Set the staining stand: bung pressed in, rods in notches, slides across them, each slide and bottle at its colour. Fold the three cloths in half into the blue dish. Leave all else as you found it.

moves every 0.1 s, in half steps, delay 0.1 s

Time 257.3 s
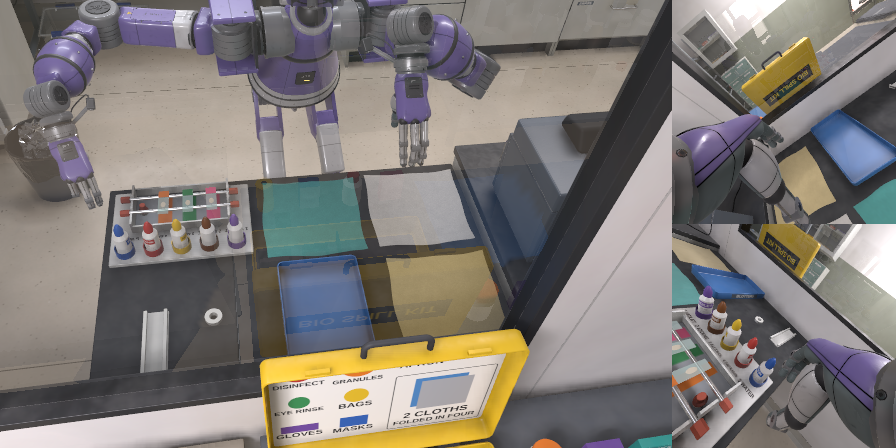C550 R372751484501600498547498412052t515513625i524580625m506580625r490540566e369702576 L542699479500600499486501599096t515512623i521394624m504394625r487393622e589697534

B470479511
B481486507
B491494503
hold
hold
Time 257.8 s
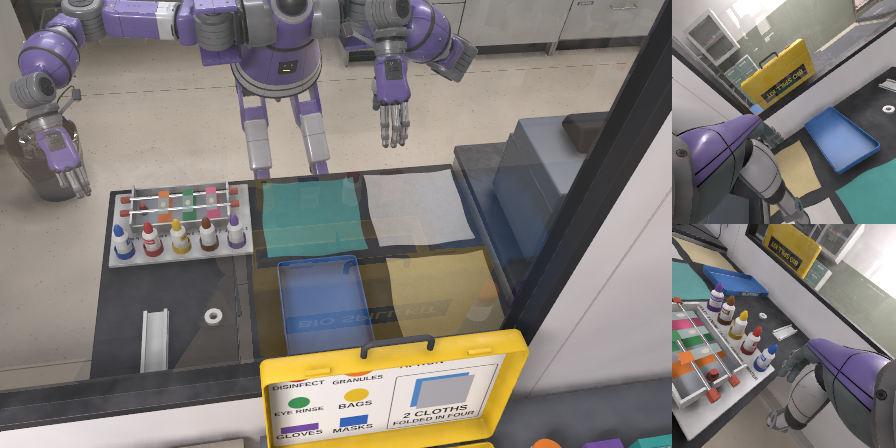C550 R365751490502600498550498413052t515513625i524580625m506580625r490540566e357702583 L535699490501600499483501599096t515512623i521394624m504394625r487393622e579697549

hold
hold
hold
hold
hold
R508500500500498500500t500495500i500505500m500506500 L498504500500502500500t500495501i500505501m500506500r500506500
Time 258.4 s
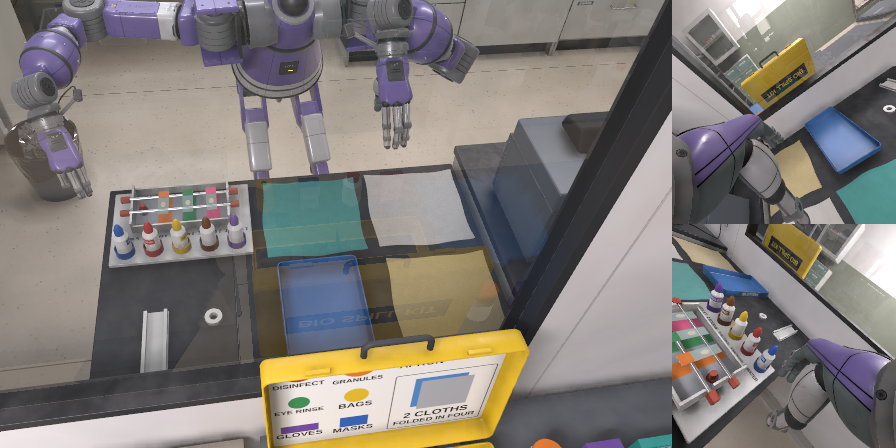C550 R366751490501600498550498413052t515513625i524580625m506580625r490540566e358702583 L536699489500600499483501599096t515512623i521394624m504394625r487393622e579697549

R518500502500496500500t500494500i500506500 L496508500500506500500t500489501i500511501m500511500r500511500e506496506
R530498504500494500500m500505500 L494514498500510500500t500489501i500513501m500512500r500512500e514496512
R538498504500490500500 L492516498500514500500t500488500i500512500m500512500r500512500e514500512
R548500506500488500500 L488524500500518500500t500496500i500501500m500501500r500506500e514502512
R558496504500486500500 L484522498498520500500t500483500i500508500m500504500r500506500e514502512
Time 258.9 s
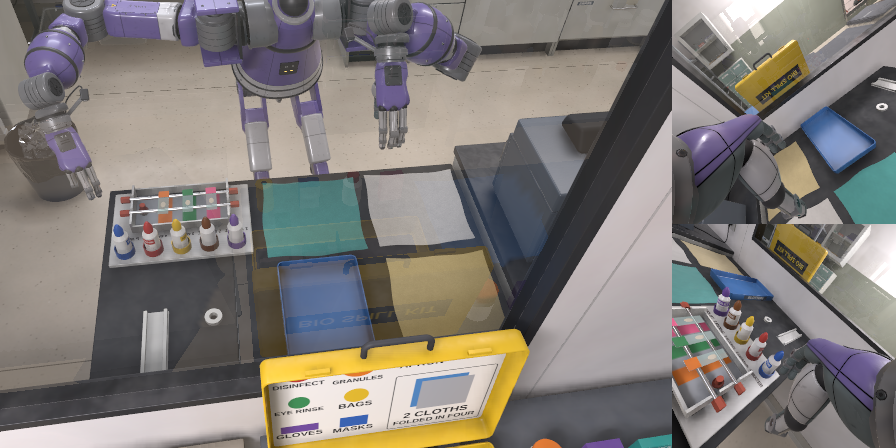C550 R372751491501600498554498416064t515507625i524586625m506586625r490540566e358702584 L535702489501600499490501599075t515499624i521409626m504408625r488407622e581697551

R570500508500484500500 L484534498500522500500t500496500i500504500m500505500e512510510
R578496508500482500500 L482534498500526502500t500490500i500505500m500504500
R584496508500480500500 L480536498500528502500t500504500i500499500m500503500
R582498508502480500500 L482538498502528500500m500501500
R582498508502480500500 L480536498500528500500
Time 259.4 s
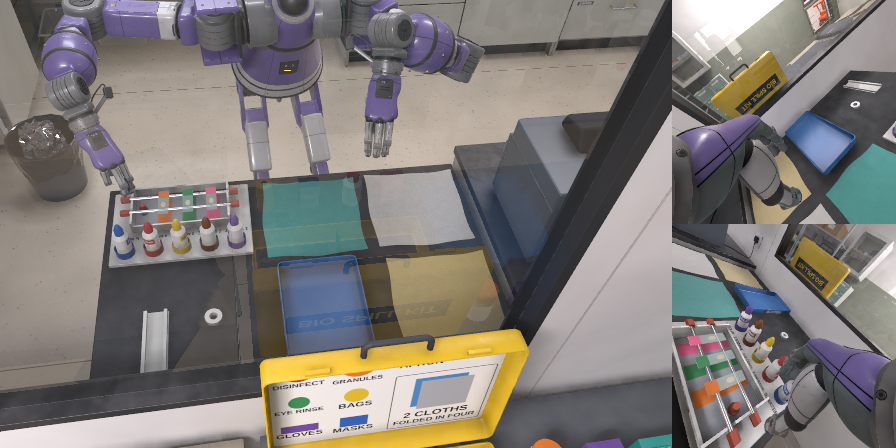C550 R390750493501600498566498425064t515507625i524586625m506586625r490540566e358701582 L530709489500600499511501599059t515488625i521415626m504413625r488413622e584701553

R582498508500480500500 L480536498500528500500
R582498510500480500500 L480538498500528500500
R582496508500480500500e502512466 L480538498500528500500
R584498508500480500500 L480538498500528500500e494536496
R584498508500480500500 L480538498500528500500e494532496
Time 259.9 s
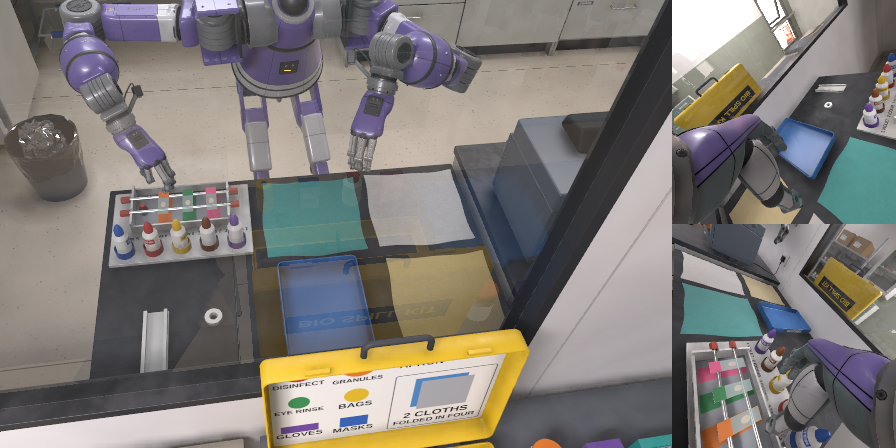C550 R411750495500600499578499437064t515507625i524586625m506586625r490540566e358702575 L525719488500600499536501593064t515492625i521414626m504413625r488413622e584708553

R584498510502480500500 L480538498500528502500e494530498
R584496508500480500500 L480536498500528502500
R582496508500480498500 L480536498500528500500
R582498508500480498500 L480538496500528500500
R582498508502480500500 L480538498500528500500
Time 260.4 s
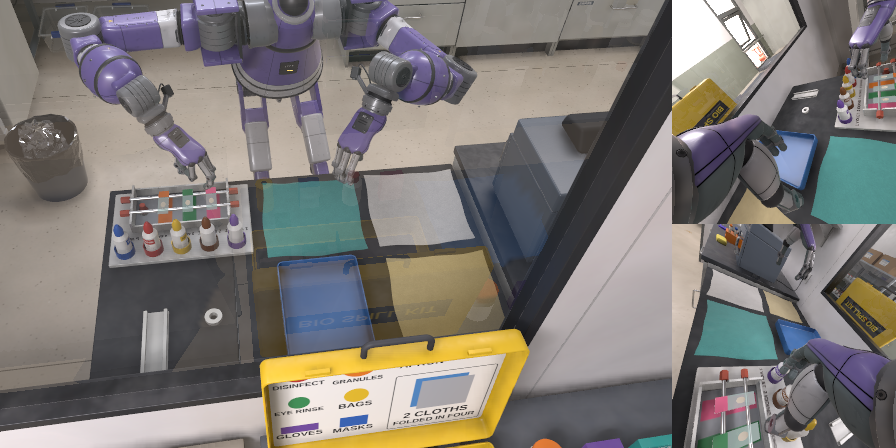C550 R432749497500600499588500452064t515507625i524586625m506586625r490540566e361704562 L520729488500600499558501581064t515492625i521414626m504413625r488413622e582715552

R584498508500480500500 L480538498500528500500
R580498512500480500500 L480536498500528500500
R582500516500480500500 L478536498500528500500
R576504518500482500500 L480536498502528500500
R574510524500480500500 L482538498502528500500
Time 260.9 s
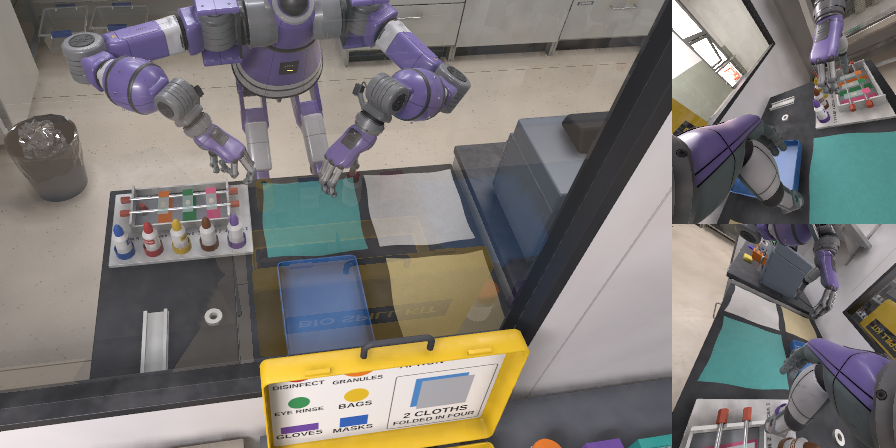C550 R454749500500600500595500469064t515507625i524586625m506586625r490540566e368706545 L514738487500600499577501564064t515492625i521414626m504413625r488413622e579721551

R572514532500480500500e534506450 L480538498500528500500
R572518540500478498500e538506452 L480538498500528500500
R568518540500480498500e536508456 L480536498500528500500
R570520544500480500500 L480536498500528500500
R570518542500480500500 L480538498500528500500
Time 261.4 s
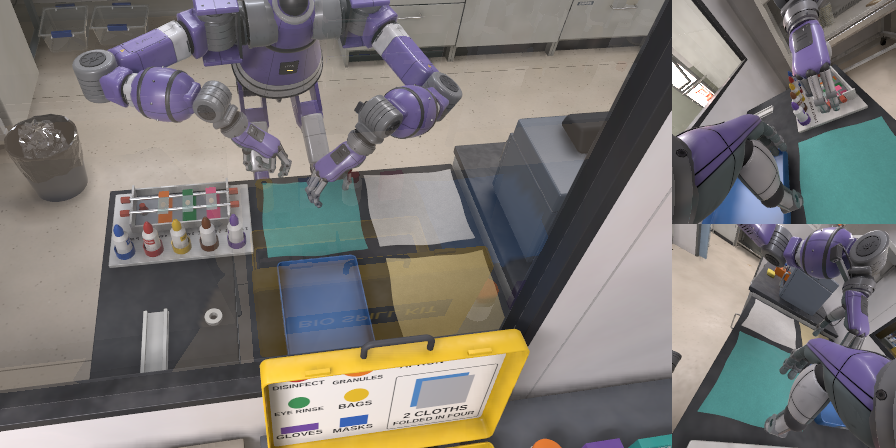C550 R472752509500600500599500487064t515507625i524586625m506586625r490540566e378708532 L509748486500600500591500542064t515492625i521414626m504413625r488413622e574726548

R570520542500478500500 L480538498500528500500
R566520540500478498500 L482540498500528500500
R564524540500480498500 L484544498500526500500
R556530536500482500500 L486548498500520500500
R546540528500484500500e546518474 L492552498500512500500
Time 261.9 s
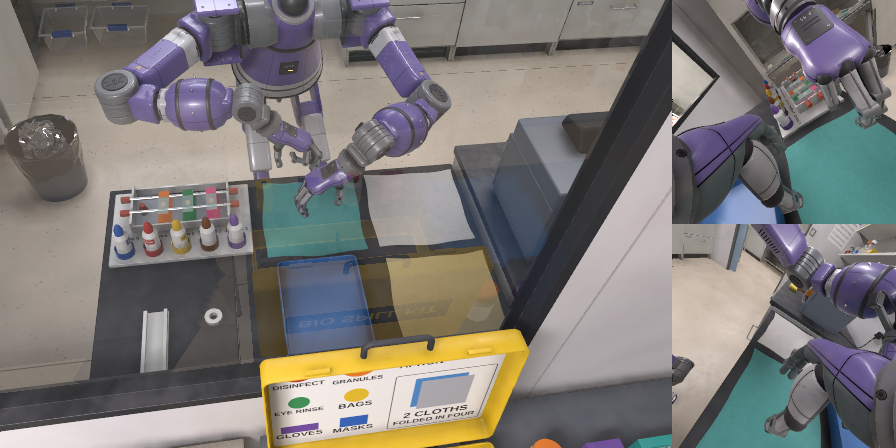C550 R490758520500600500600500505064t515507625i524586625m506586625r490540566e392713519 L504758486500600500598500518064t515492625i521414626m504413625r488413622e568730546

R532554520 L494560500
R518564510 L498564500
R508568506 L498564500
R502562502 L500554500e500518508
R500554500 L500546500
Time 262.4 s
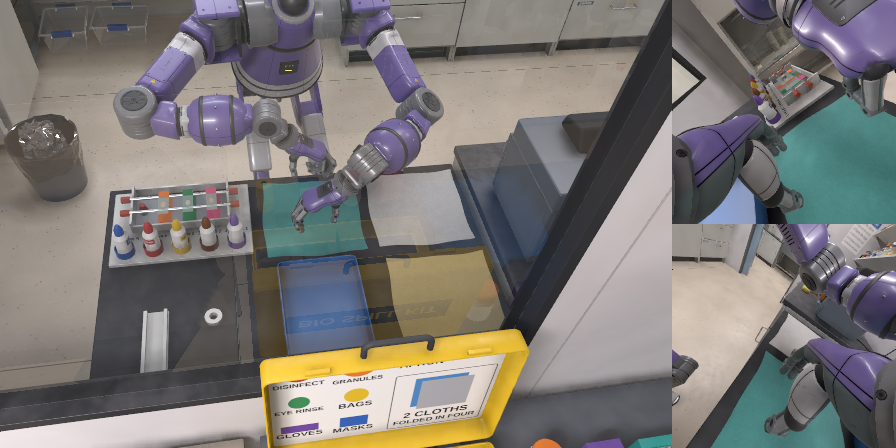C550 R497772524499600500599501513064t515507625i524586625m506586625r490540566e400720516 L503773486500600500599500513064t515492625i521414626m504413625r488413622e565737547

R500544500 L500536500
R500532498 L500528500
R500524500 L500522500
R500512500
hold
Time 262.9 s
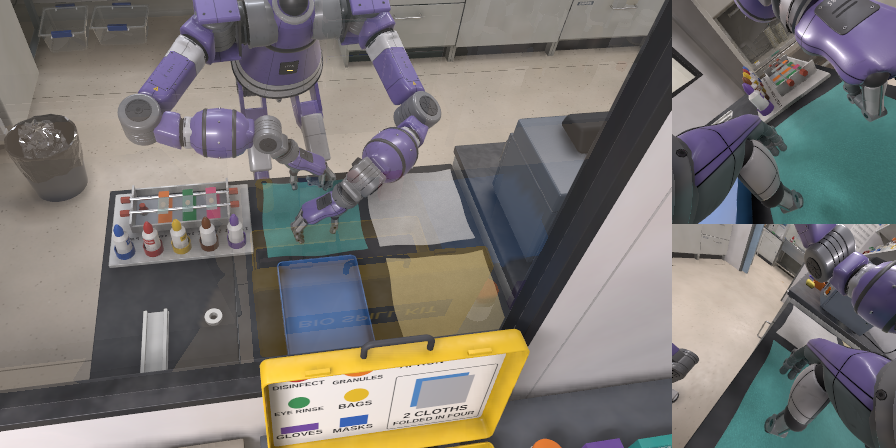C550 R497782524500600500599500512064t515507625i524586625m506586625r490540566e400726517 L503783486500600500599500513064t515492625i521414626m504413625r488413622e564740548

hold
L500500500
R500502500 L500502500
R500506500 L500506500
R500508500 L500508500
R500506500 L500508500
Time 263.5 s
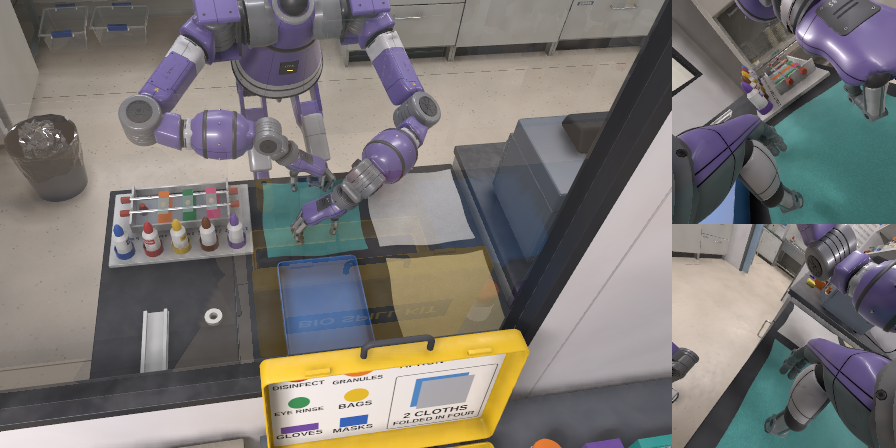C550 R497784524500600500599500512064t515507625i524586625m506586625r490540566e400726518 L503784486500600500599500513064t515492625i521414626m504413625r488413622e564740548

R500506500 L500506500
R500506500 L500506500
R500506500 L500506500
R500506500 L500506500
R500508500 L500506500
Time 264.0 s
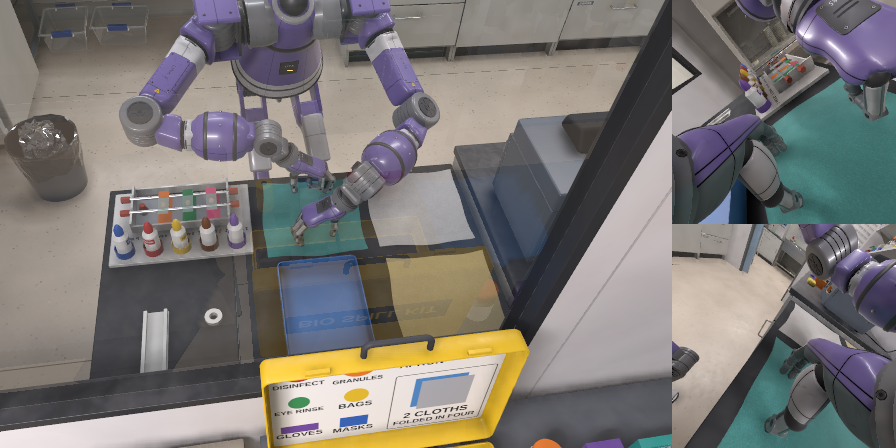C550 R498785524500600500599500512064t515507625i524586625m506586625r490540566e400727518 L503785486500600500599500513064t515492625i521414626m504413625r488413622e564741549

R500508500 L500506500
R500506500 L500508500
R500506500 L500508500
R500506500 L500508500
R498508500
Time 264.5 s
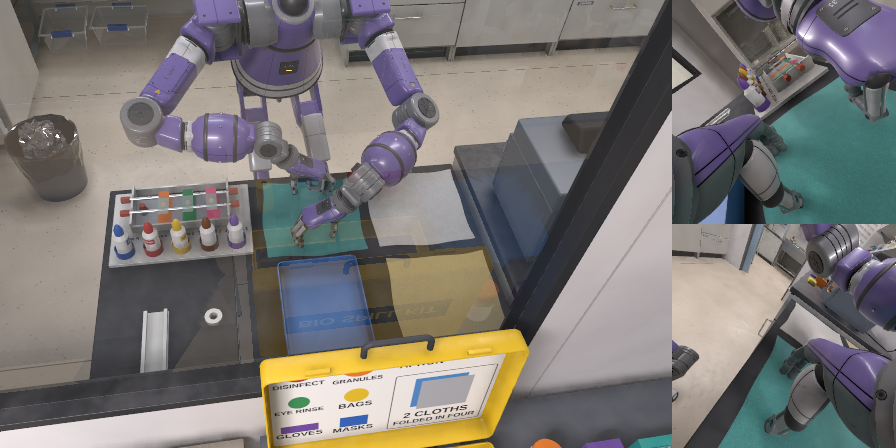C550 R498787524500600500599500512064t515507625i524586625m506586625r490540566e401728518 L503787486500600500599500513064t515493625i521414626m504414625r488413622e564741549

Rt500502500i500498500m500498500
Rt500507500i499496500m500496500r500500498
Rr500500497
Rr500500497 Li500499499
Rt501505500i500498500m500497500r500500497 Lt500500499
Rt500504500m500498500r500500497
Rt500505500m500497500r500501499 Lt500498500i500504501m500502501r500503500
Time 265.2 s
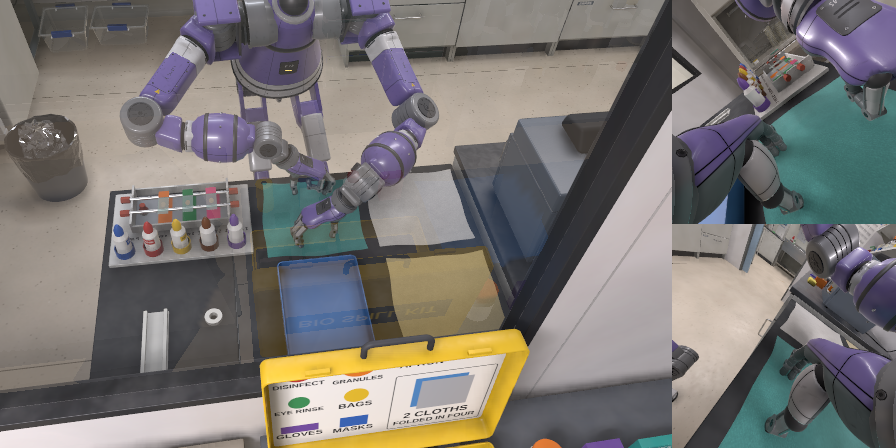C550 R498787524500600500599500512062t515507625i523584625m506585625r490540561e401728518 L502787486500600500599500513065t515493624i521413625m504414625r488413622e564742549

R498506498t501515499i500493500m500493499 L502506500t500493501i500507501m500505501r500505500
Rt502525497i499488499m500488498r500501499 Lr500505500
R500506500t502530495i499484499m500486498r500501497 Lt500495500m500505500r500505500
Rt502527494i499483498m499486498 L504508500i500505500m500505500r500505500
R498506500t501517495i499482497m499487498r500501497 Lt500496500i500505500m500501500r500505500
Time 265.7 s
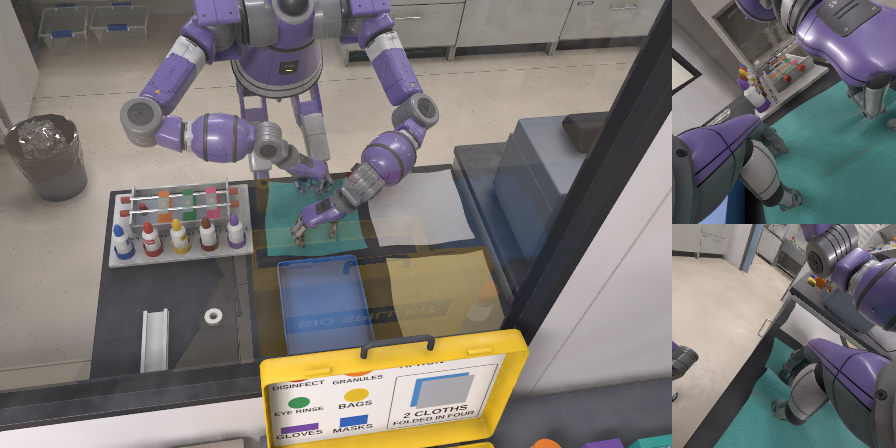C550 R498787524500600500599500512025t516533621i523575625m506571623r490542559e401728518 L502787486499600500599501513057t515489625i521419626m504416626r488420622e564742549

Rt501511497i499483497m500489498 Lt500496500i500506500r500505500
Rt500508498i499487498m500491499 Lt500495500r500505500
Rt500507498i500491498m500493499 Li500506500r500505500
R498506500t500507498i500491498m500493499 Lt500495500i500502500r500505500
Rt500509497i499490497m500492498r500501499 Lt500495500i500502499r500505500
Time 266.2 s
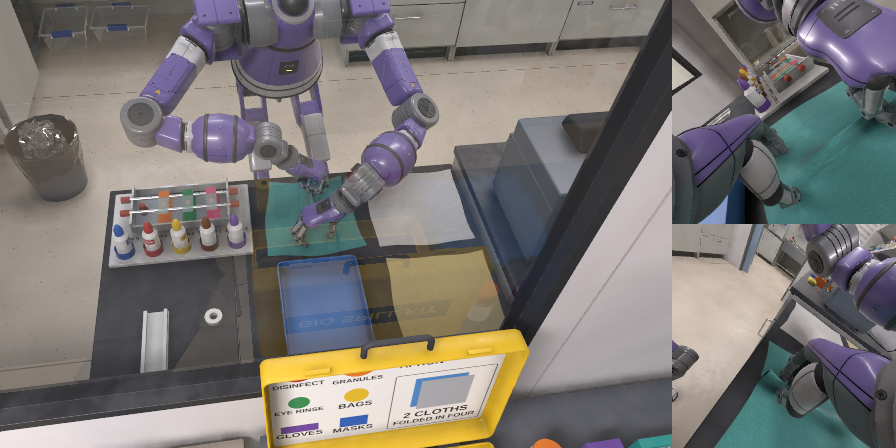C550 R498787524500600500599500512000t518546618i523559623m506558622r490543556e401729518 L502786486499600500599501513052t515486625i521421626m504416626r488428622e564742549

R498506500t500510496i499489497m500492497 Lt500495500r500505500
Rt500511496i499488497m499492497 L502506500i500501500r500505500
Rt500512495m499492497 Lt500495500i500499500m500501500r500505500
Rt500513495i498487496m500492497 Lt500495500r500505500
Rt500514494m500493497 Lt500494500r500505500
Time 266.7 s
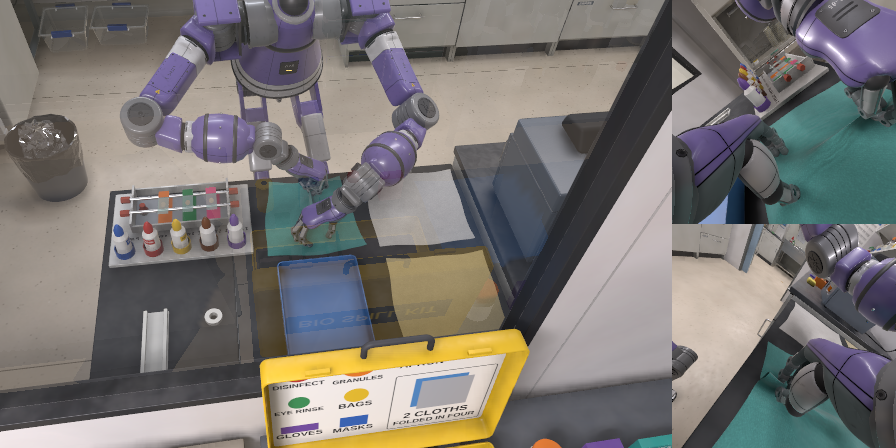C550 R498787524501600500599499512000t518545620i524558625m505552622r490544556e400728518 L503786486500600500599500513050t515484625i521422625m504415625r488436622e564741549

Ri498487495 Lr500505500
R498506502t500515493i498486495m500493497 Lt500493499r500505500
L500508500t500492499m500501500r500505500
Rt499516493 Lr500505500
Ri497485495m499493497 L502506500r500505500
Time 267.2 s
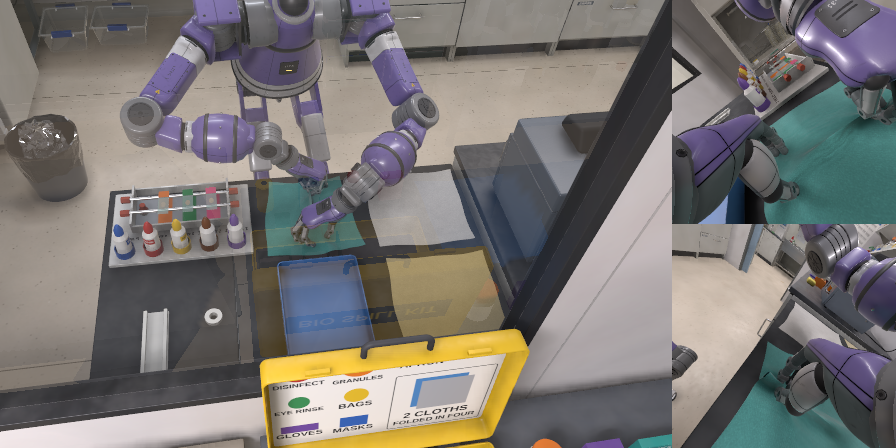C550 R498787524500600500599500512000t519545620i524557625m507551622r490544556e401728518 L503787486500600500599500513047t515480625i521422625m504415625r488444622e564741549

Rt499517493 Lr500505500
Lt500495500r500506500
Rt499518492i496485494m499493497 Lt500495500r500505500
Rt499519491m499493496
Ri496484493m500493496 Lt500494500
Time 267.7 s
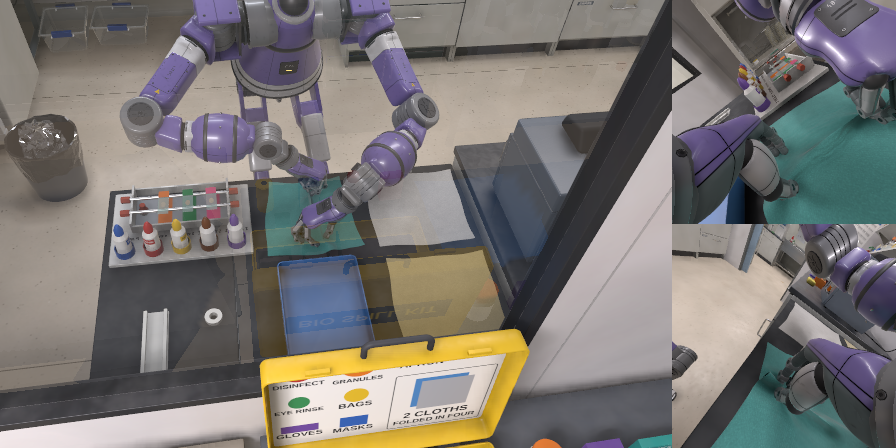C550 R498787524500600500599500512000t519545621i524557626m505549622r490544556e401728518 L503786486500600500599500513044t515477625i521421625m504415625r488452622e564741549

R498506502 Lt500493499m500501500
Lt500492499
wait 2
Lt499494500
hold
Lt499494499
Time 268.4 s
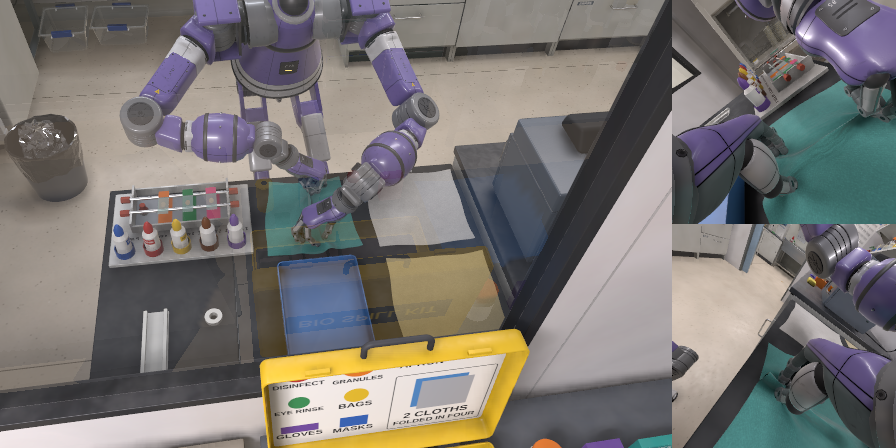C550 R498787524500600500599500512000t518545621i522558626m507550623r490544556e400728518 L503786486500600500599500513040t516473625i521421625m504415625r488453622e564741549

L498506500t499492499
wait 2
Lt500491499m500499500
hold
R498508500 Lt500490499
Lt500490498
R498506500 L498506500t499489498
Lt499490498
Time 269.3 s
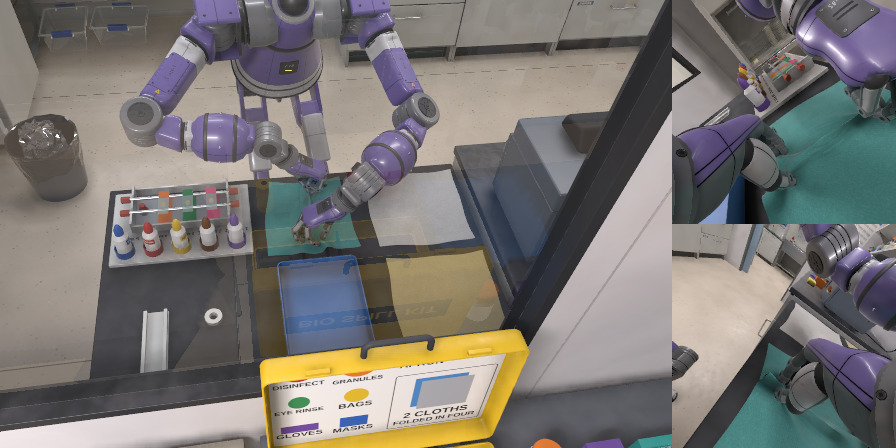C550 R498787524500600500599500512000t518545621i522558626m507550623r490544556e400728518 L503786486500600500599500513034t516467626i521421625m504415625r488453622e564741549

hold
Lt500493499
hold
L498506500t500492499
hold
hold
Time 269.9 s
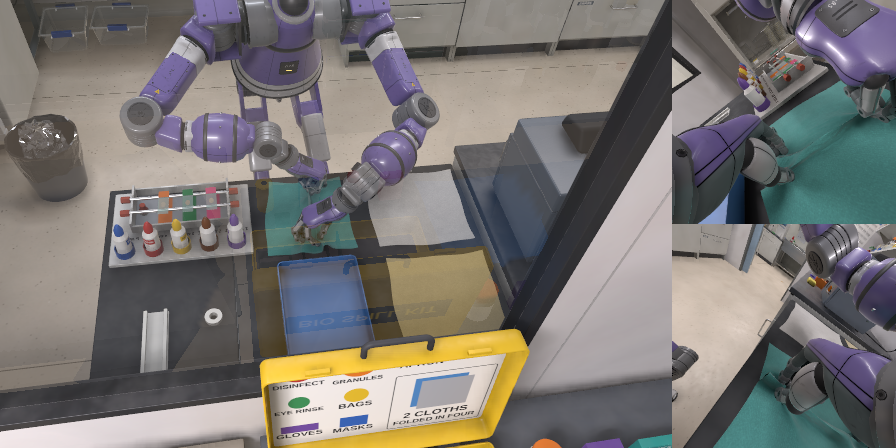C550 R498787524500600500599500512000t518545621i522558626m507550623r490544556e400728518 L503786486500600500599500513028t515462626i521421625m504415625r488453622e564741549

Lt500492499
Lt500493498i500501500r499492501
Lt501484494i500509499m500506499r500472500
L498506498t502472489i500515498m500509499r500475499
Lt503470486i499517497m500511499
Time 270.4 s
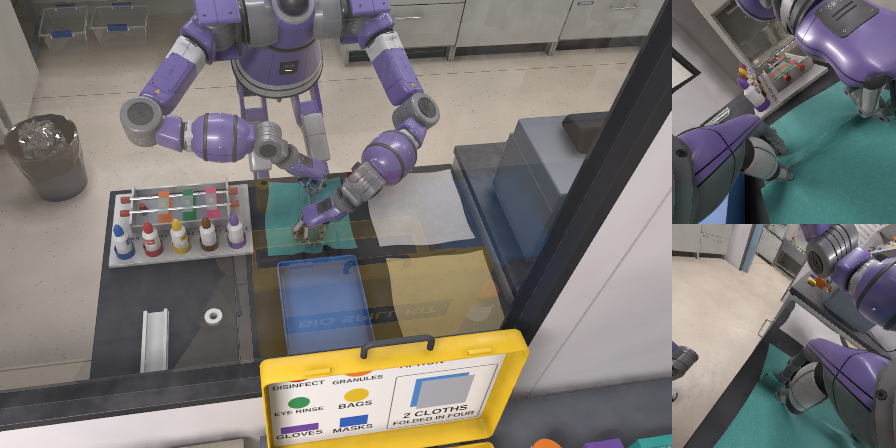C550 R498787524500600500599500512000t518545621i522558626m507550623r490544556e400728518 L503786486500600500599500513020t515456625i521424625m504416625r487442623e564741549

L502504500t502482491m500508499
Lr500500501
L500506500t503484492i500515497m500506499r500503500
hold
hold
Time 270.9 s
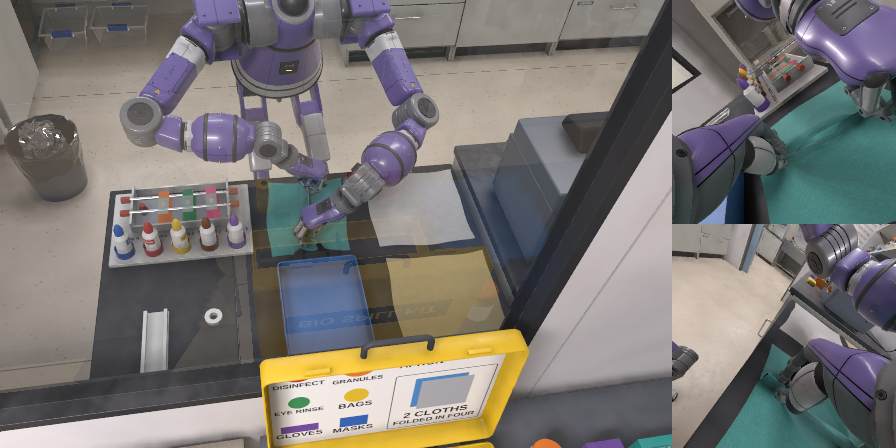C550 R498787524500600500599500512000t518545621i522558626m507550623r490544556e400728518 L503787486500600500599500513000t515441620i521429625m504425624r487428622e564742549

L500508500t503484491i499515496r500501500
Lm500504499
Li499516496
R498508500 L500506500
hold
R498506500
L500508500
hold
L500506500
hold
hold
hold
L500508500
hold
L500506500
hold
hold
hold
R498508500 L500508500
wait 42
R498502500 L500502500
R498494500 L502494500
R498484500 L502484500
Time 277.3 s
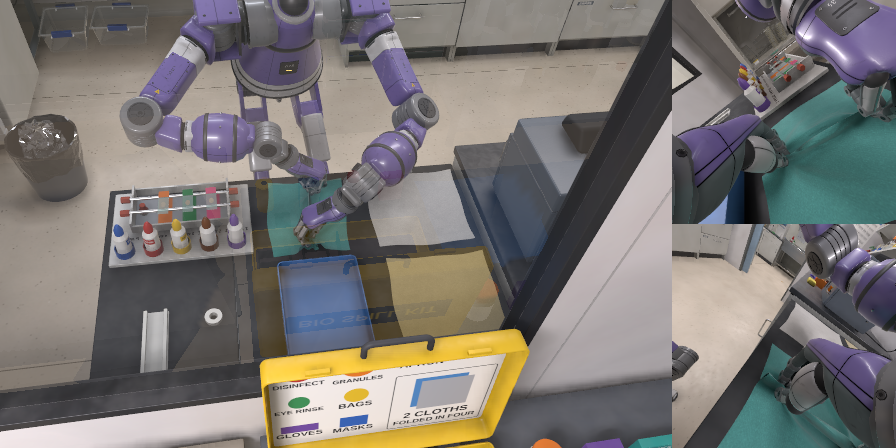C550 R498786524500600500599500512000t518545621i522558626m507550623r490544556e400728518 L503787486499600500599501513000t515441620i521429625m504427624r487430621e564742549

R500474500500498500500 L504474500r500501500
R500466500 L506466502
R502462500 L506462502
R500458500 L506458500
R500458500 L506456500
